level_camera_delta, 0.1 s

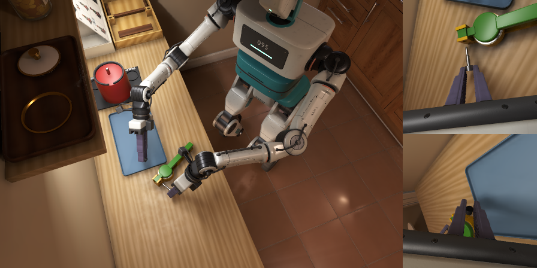R -240 1033 453, -4 73 -69, 20 68 71, 16. L -112 1053 316, -48 87 -11, 58 41 70, 16. Base. Camera 1875, 0 88 48, 100 0 0

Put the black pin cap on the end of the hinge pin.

R508510472497513479484 L500500500500500500484 B500500500
